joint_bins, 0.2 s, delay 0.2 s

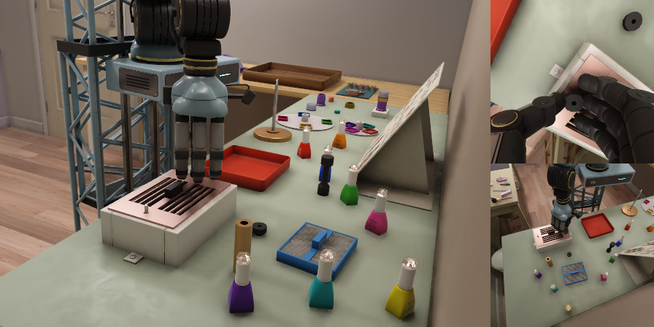R joints 38 23 0 131 -1 24 12, 437 -302 93, 1 -2 -100, 65 -76 3, 21, tips 0 -21 175, 30 15 176, 0 23 179, -30 14 176. Torso joints 485. Camera 921 -913 407, -49 79 -36, 84 54 6

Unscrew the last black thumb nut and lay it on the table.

148 130 150 127 112 132 63 10 128 128 128 128 128 128 128 128 128 128 128 128 128
